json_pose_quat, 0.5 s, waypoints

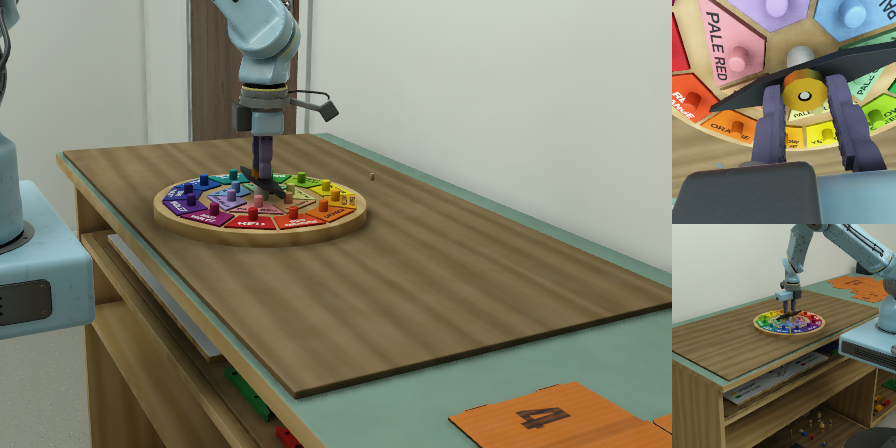R 485 129 839, 1 0 -100, 18 98 0, 27. Base. Camera 3 -894 1126, 48 82 -31, 87 -50 4
{"arm": {"position": [0.485, 0.129, 0.839], "rotation": [0.006, 0.091, 0.996, 0.002], "gripper": 0.027}, "base": [0.000, 0.000, 0.000]}

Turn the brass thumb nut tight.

{"arm": {"position": [0.484, 0.128, 0.844], "rotation": [0.007, 0.093, 0.996, 0.004], "gripper": 0.041}, "base": [0.000, 0.001, 0.000]}
